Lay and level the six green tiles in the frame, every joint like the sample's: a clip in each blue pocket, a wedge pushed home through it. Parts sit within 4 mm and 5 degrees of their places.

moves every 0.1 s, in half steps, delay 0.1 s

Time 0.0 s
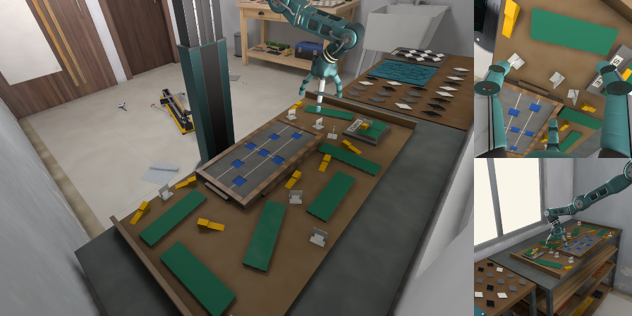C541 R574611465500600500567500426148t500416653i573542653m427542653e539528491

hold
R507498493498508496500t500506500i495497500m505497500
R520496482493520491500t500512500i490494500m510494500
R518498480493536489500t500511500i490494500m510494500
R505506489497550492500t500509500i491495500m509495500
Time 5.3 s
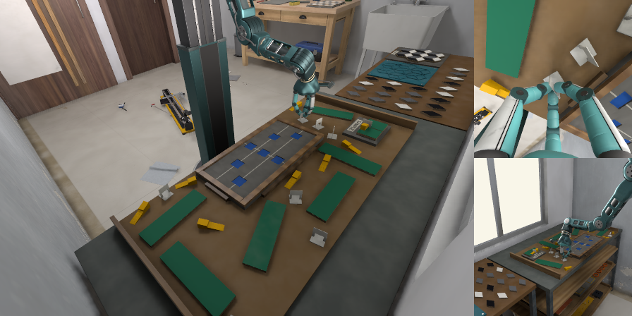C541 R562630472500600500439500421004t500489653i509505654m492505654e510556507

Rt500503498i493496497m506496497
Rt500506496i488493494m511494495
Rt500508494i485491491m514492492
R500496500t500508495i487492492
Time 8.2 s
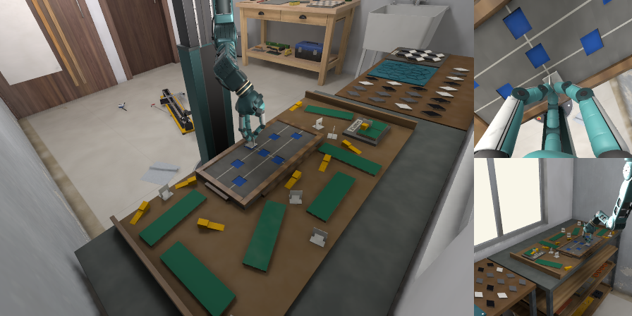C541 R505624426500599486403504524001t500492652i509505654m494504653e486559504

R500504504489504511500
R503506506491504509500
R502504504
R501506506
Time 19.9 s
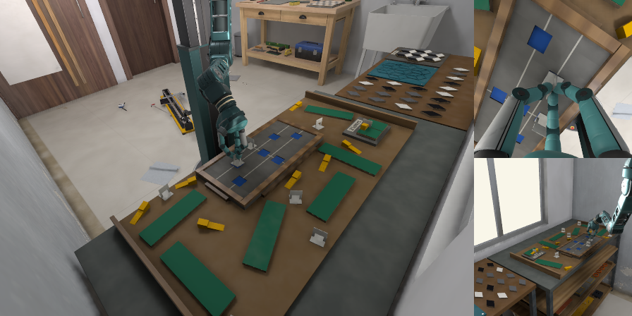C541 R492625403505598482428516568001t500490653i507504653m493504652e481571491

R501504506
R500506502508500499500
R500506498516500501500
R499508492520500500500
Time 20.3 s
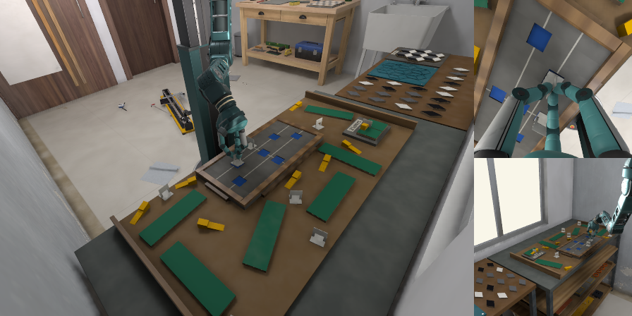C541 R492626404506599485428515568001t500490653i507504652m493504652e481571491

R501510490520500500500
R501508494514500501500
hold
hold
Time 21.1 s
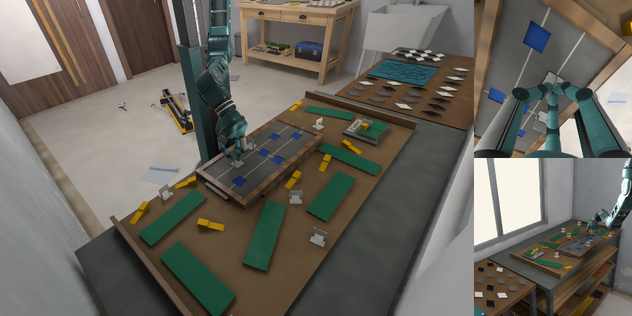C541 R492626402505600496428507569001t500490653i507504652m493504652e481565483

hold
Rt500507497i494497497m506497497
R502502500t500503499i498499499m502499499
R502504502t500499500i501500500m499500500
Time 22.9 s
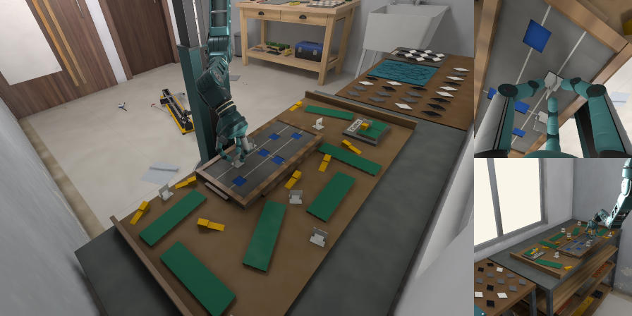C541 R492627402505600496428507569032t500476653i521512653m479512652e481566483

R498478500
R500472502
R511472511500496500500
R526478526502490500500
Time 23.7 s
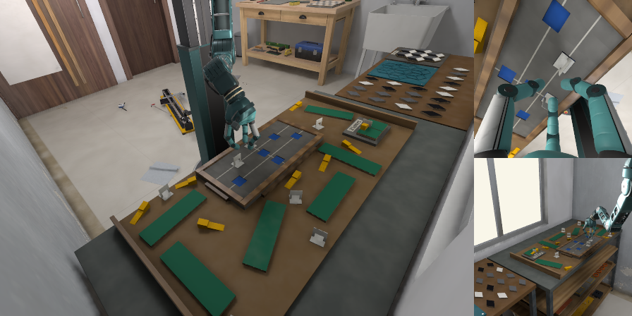C541 R501619411504600497421505561032t500475653i521512653m479512652e485570489

R588500584504468504500
R579500577504470504500
R564500560504476502500
R548500546502482502500
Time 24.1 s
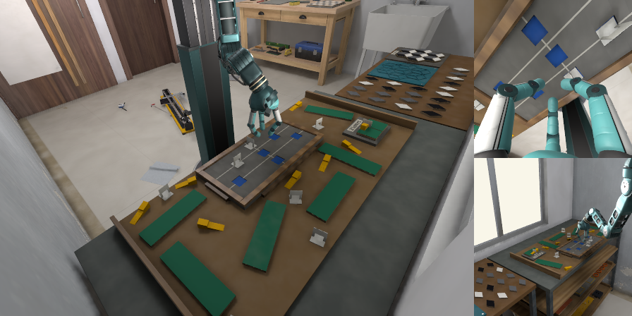C541 R518619428501600499409501542032t500475653i521512653m479512652e491576499

R528500525502490500500
hold
hold
hold
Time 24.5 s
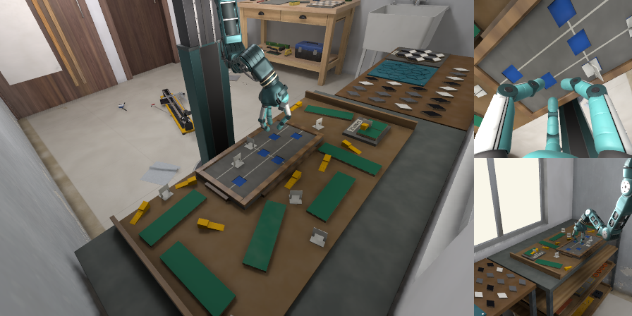C541 R525619434500600500406500534032t500475653i521512653m479512652e493577503

hold
hold
B498500495
B494500484
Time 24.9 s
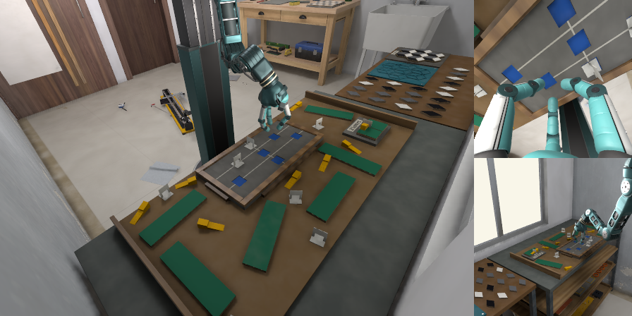C541 R525619434500600500406500534032t500475653i521512653m479512652e493577502

B488500468
R496498502 B483501454
R494498503 B478501442
R494498503 B475502434
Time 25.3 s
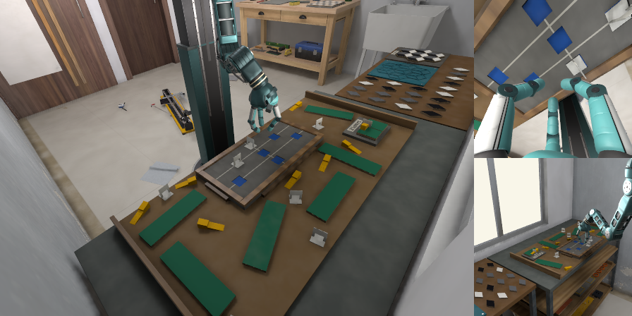C541 R517620434500600500408500539032t500475653i521512653m479512652e487577504

B472502427
B471502423
R500500500 B470502422
B470502422
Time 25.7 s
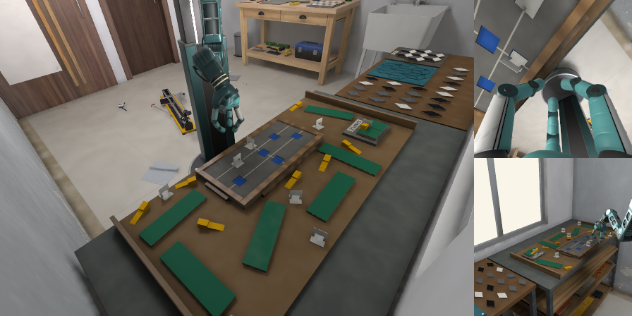C541 R486619436500600500417500556032t500475653i521512653m479512652e470577511

B472502425
B474502432
B478502442
R504500498 B482501454
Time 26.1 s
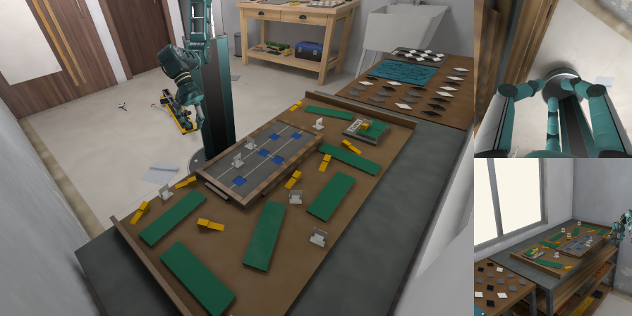C541 R449619447501600500433500575032t500475653i521512653m479512652e454577521

B487501467
B492501480
R504502498 B498500490
B505500491
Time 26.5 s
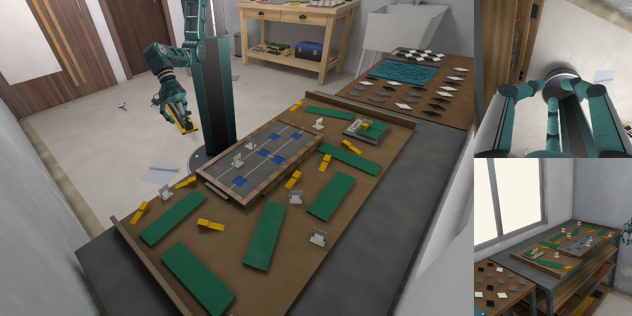C541 R435619454500600500442500581032t500475653i521512653m479512652e448577528

B512500481
B519500468
R498502498 B526499455
B532499444
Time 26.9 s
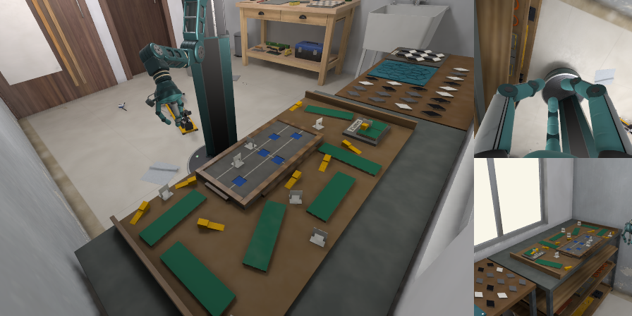C541 R430619451500600500445500584032t500475653i521512653m479512652e446577525

R496500498 B537498435
B541498429
B545497422
B548496418
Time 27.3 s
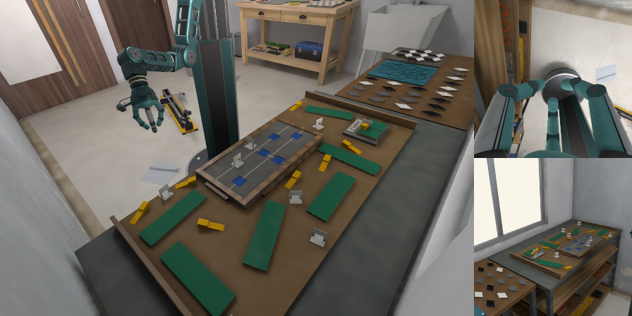C541 R409619443500600500460500592032t500475653i521512653m479512652e437577513

B549496415
R498502500 B549496416
B549496417
B548496419
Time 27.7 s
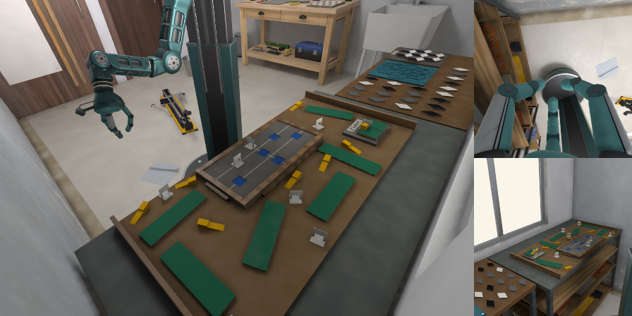C541 R379619438500600500483500599032t500475653i521512653m479512652e422577500

B545496425
B541497431
B536497440
B531498449
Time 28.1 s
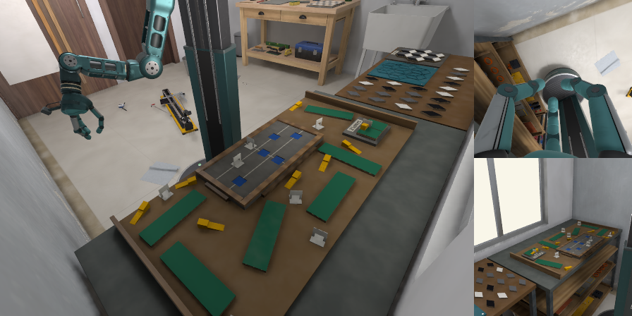C541 R350619441500600500505500600032t500475653i521512653m479512652e406577491

R502498502 B525498460
R502498500 B519499471
B511499482
R502498500
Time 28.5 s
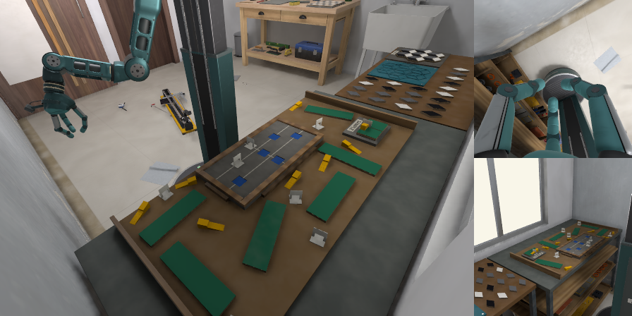C541 R334619444501600500518500598032t500475653i521512653m479512652e396577487

R504498500
hold
hold
hold
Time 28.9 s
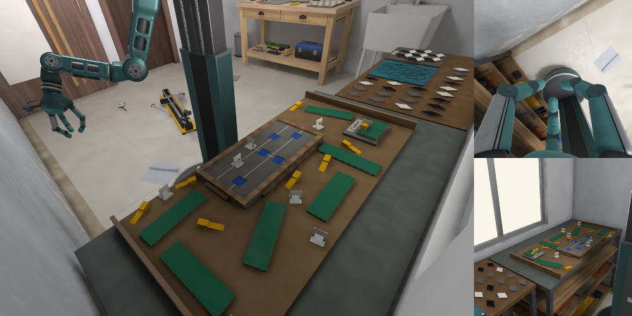C541 R333619445500600500518500598032t500475653i521512653m479512652e395577487

R502502496 B500500500
R523500484500494500500
R547500468500486500500
R576500449500476500500
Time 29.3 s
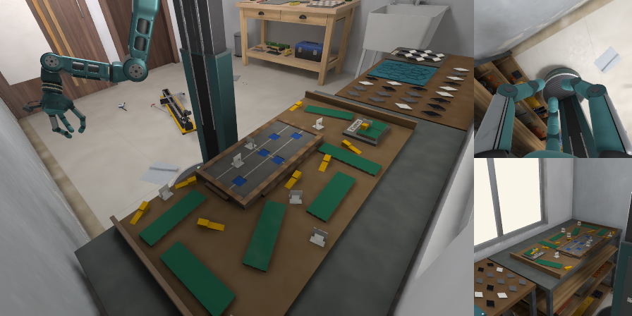C541 R333619444500600500518500598032t500475653i521512653m479512652e396577487

R596500435500470500500
R609500424500466500500
R613500421500466500500
R613500421500464498500
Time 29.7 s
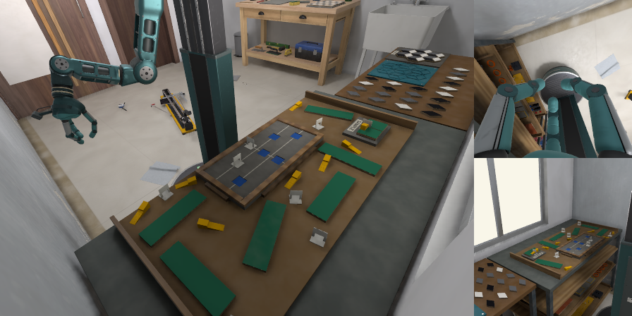C541 R352619431500600500498500600032t500475653i521512653m479512652e404580484

R615500421500464498500
R615500419498464498500
R615500419498466500500
R613500421500466500500
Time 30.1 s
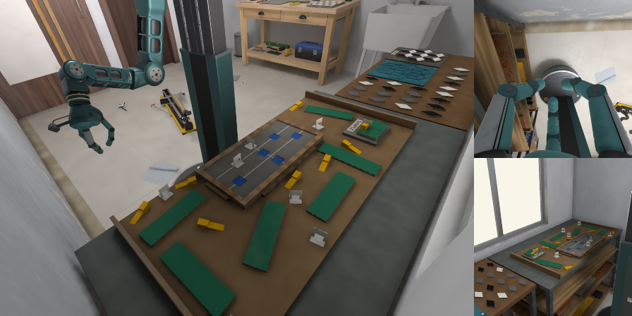C541 R376619414500600500472500596032t500475653i521512653m479512652e411581480

R613498419500464498500
R613500419498464498500
R613500419498464498500
R615500421500466498500
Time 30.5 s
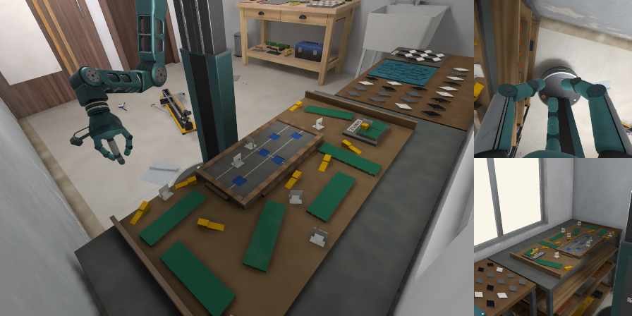C541 R399619398499600501449499586032t500475653i521512653m479512652e415579472

R613498421500466498500
R607500424498466498500
R600500430498468498500
R579500444498476498500
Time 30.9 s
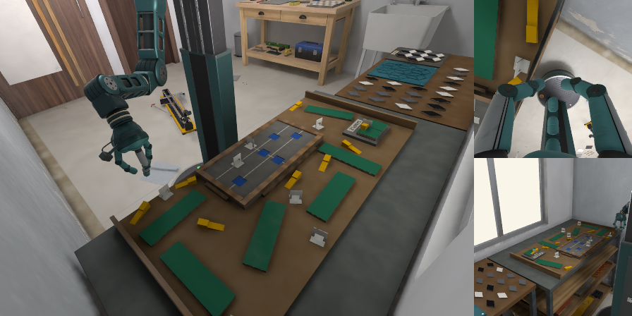C541 R423619382500600501430499571032t500475653i521512653m479512652e421573458

R557498461498484500500
R528498479498492500500
R509498493500496498500
hold
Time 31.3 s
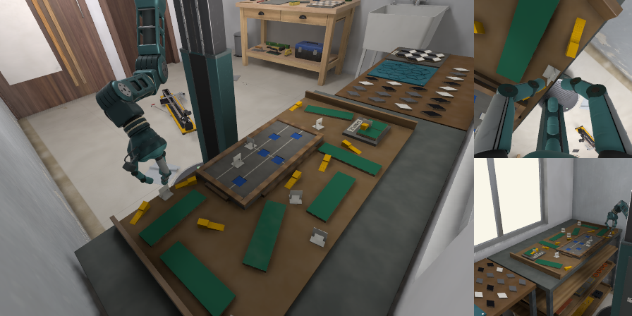C541 R436619373499600500421499561032t500475653i521512653m479512652e425568450

hold
hold
hold
hold
R498514500500502502500t500506500i495497500m504498501
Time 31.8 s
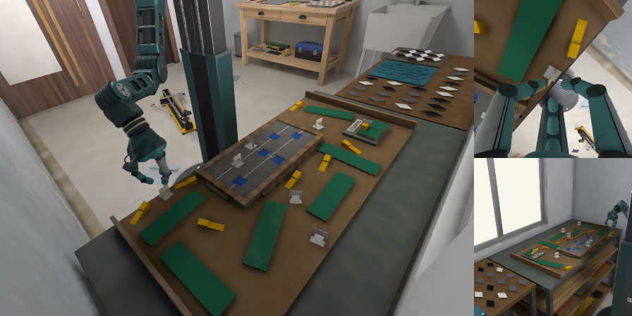C541 R436619373500600500421500561032t500475653i521512653m479512652e425568450

R498528500500504502500
R498538500t500506500m504498500
R500538500t500506500i495497500m506497500
R500536500t500506500i495497500m505497500
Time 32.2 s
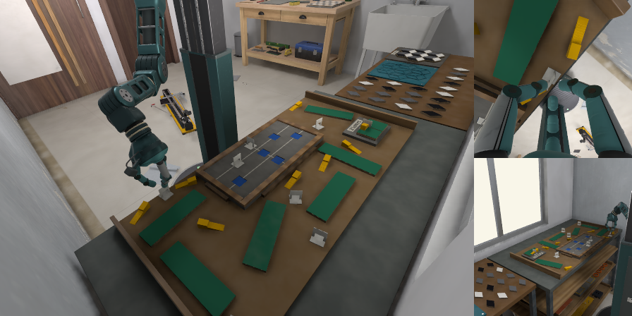C541 R435623373500600501422499562023t500481653i517510653m482511653e425568450

R500530500t500506500i495497500m505497500
R500518500t500506499i495497499m506497499
Rt500506499i495497499m506497499
Rt500506500i495497500m505497500
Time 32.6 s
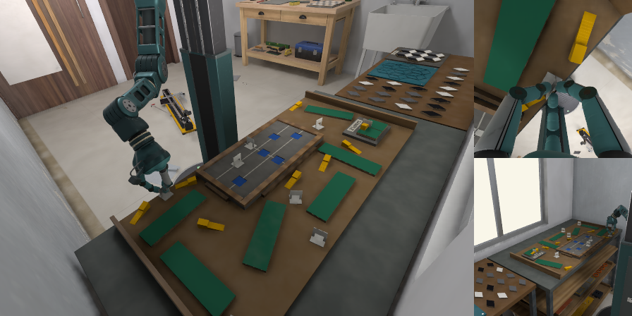C541 R435630373500600500422499562009t500489653i511506653m488507653e425568450

Rt500500499i501500500m505497500
Rt500500499m506497499
Rt500506497i495497497m505497497
Rt500510496i490494495m506496495
